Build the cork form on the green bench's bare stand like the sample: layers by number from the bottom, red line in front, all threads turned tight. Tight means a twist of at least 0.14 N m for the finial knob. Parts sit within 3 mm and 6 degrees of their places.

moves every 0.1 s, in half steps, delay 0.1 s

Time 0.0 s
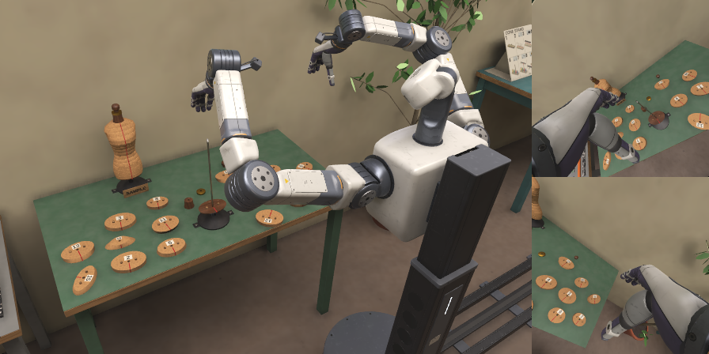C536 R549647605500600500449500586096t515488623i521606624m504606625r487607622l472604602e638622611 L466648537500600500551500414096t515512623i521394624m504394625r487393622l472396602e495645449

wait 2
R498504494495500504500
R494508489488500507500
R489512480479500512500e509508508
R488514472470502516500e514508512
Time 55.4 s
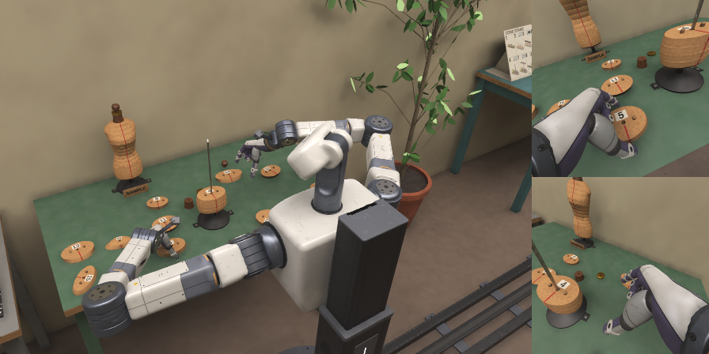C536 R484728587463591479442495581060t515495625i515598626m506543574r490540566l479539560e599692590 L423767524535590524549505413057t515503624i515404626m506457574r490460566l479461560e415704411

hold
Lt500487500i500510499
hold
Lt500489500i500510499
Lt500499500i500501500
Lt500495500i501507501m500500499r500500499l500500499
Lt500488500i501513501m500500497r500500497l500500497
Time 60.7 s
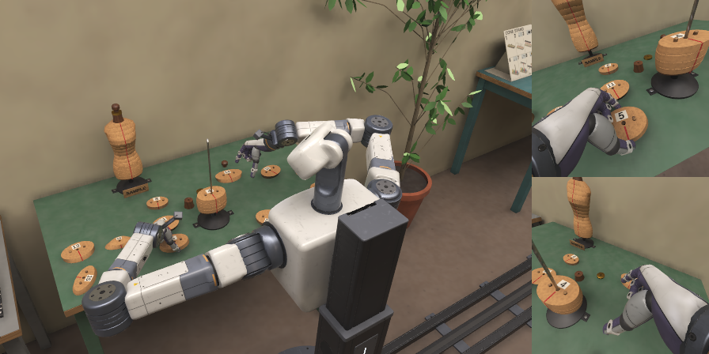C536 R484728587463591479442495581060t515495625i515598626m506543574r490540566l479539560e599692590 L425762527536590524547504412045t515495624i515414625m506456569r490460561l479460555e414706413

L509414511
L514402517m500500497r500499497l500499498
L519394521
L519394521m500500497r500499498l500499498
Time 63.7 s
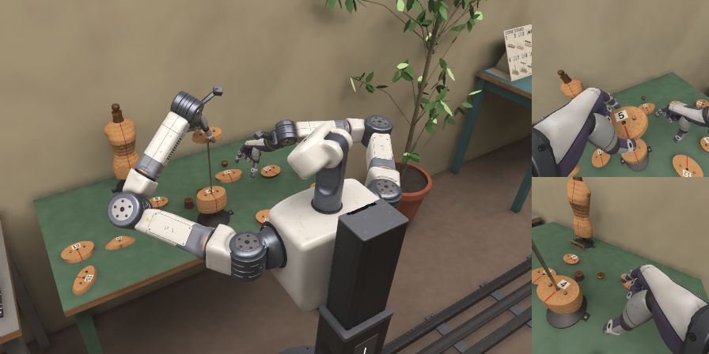C536 R484728587463591479442495581060t515495625i515598626m506543574r490540566l479539560e599692590 L455679563534591525551505414045t517494625i514413626m506455563r490457556l478458551e413691479

L500510500
L500510500
L500510500
L500508500
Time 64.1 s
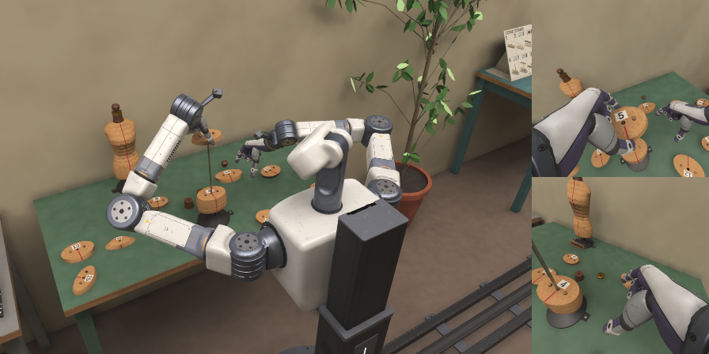C536 R484728587463591479442495581060t515495625i515598626m506543574r490540566l479539560e599692590 L455681563534591525551505414045t515494624i514413626m506455563r490457556l478458551e412692478

hold
L500502500
hold
hold
hold
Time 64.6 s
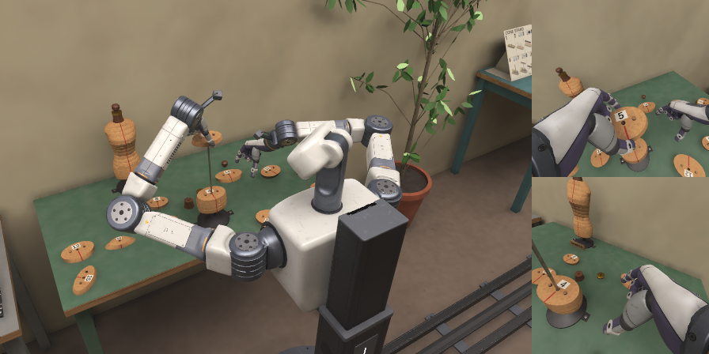C536 R484728587463591479442495581060t515495625i515598626m506543574r490540566l479539560e599692590 L455682563534591525551505414045t515494624i514413626m506455563r490457556l478458551e412693478

L500522500
L500546500
L500572500
L500586500
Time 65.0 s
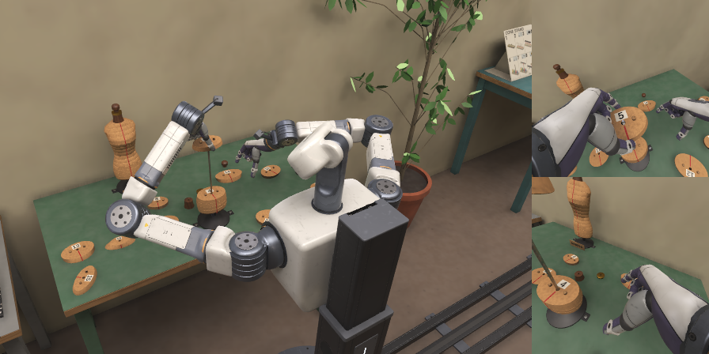C536 R484728587463591479442495581060t515495625i515598626m506543574r490540566l479539560e599692590 L455690563534591525551505414045t515494624i514413626m506455563r490457556l478458551e411697476

L500600500500502500500e490550465
L500604500
L499604498
L499602498
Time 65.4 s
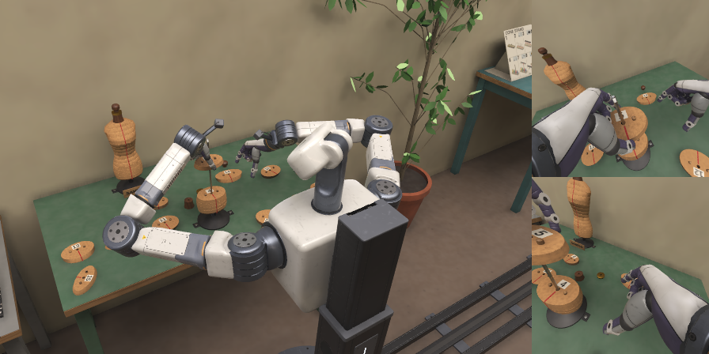C536 R484728587463591479442495581060t515495625i515598626m506543574r490540566l479539560e599692590 L454710563534591525550505414045t515494624i514413626m506455563r490457556l478458551e409708469

L502600499
L502594499
L500582500
L500560500
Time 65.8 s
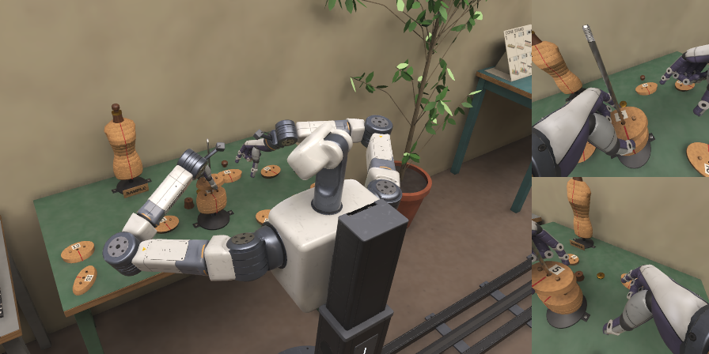C536 R484728587463591479442495581060t515495625i515598626m506543574r490540566l479539560e599692590 L454731563534591525550505414045t515494624i514413626m506455563r490457556l478458551e410717463

L500540500
L500524500
L500516500
L500514500
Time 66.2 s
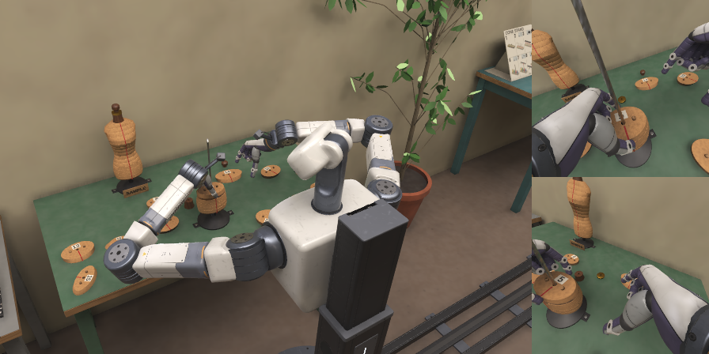C536 R484728587463591479442495581060t515495625i515598626m506543574r490540566l479539560e599692590 L455735563534591525550505414045t515494624i514413626m506455563r490457556l478458551e410720461

L500508500
L500504500
hold
hold
hold
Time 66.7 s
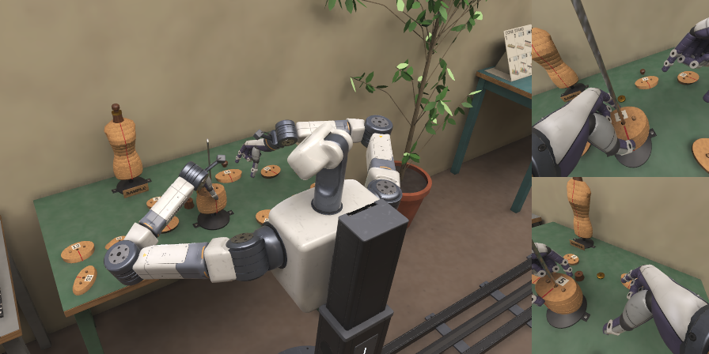C536 R484728587463591479442495581060t515495625i515598626m506543574r490540566l479539560e599692590 L455736563534591525550505414045t515494624i514413626m506455563r490457556l478458551e410721461

R515508516500498500500t500504500i500496500 Lt500489500i501511500
R534516534500494500500 Lt500496500i500504500
R556526555500490500500t500504500i500496500 Lt500501500i500499500
R566532565500486500500t500503500i500498500 L500498500t500503500i500497500e499492498
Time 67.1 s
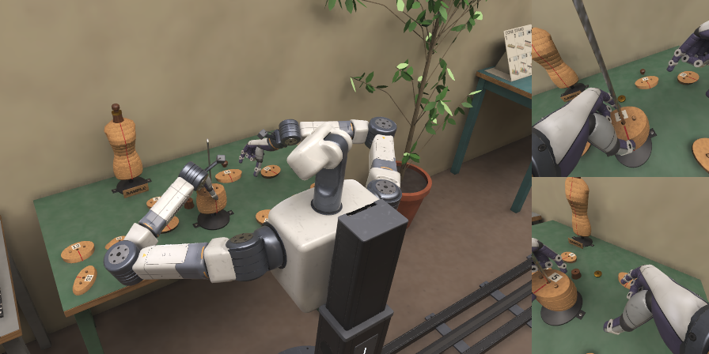C536 R492731594465591477438495578054t515500625i515594626m506543574r490540566l479539560e606694588 L455736563534591525550505414047t515496624i514412625m506455563r490457556l478458551e410721461

R574536571500486500500t500499500i500501500 L496490498t500505500i500495500e496488495
R577538574500486500500t500505500i500495500m500500499r500500499l500500499 L491480495t500507500i500493500m500501505r500502503l500502504
R578538576500486500500t500499500i500501500m500500501r501500500l500499500 L477464487t500505500i500495500m500501506r500503504l500501503
R578536576500486500500t500505500i500496500m500500499r500500499l500500499 L463454479t500502500m500500507r500501505l501502506
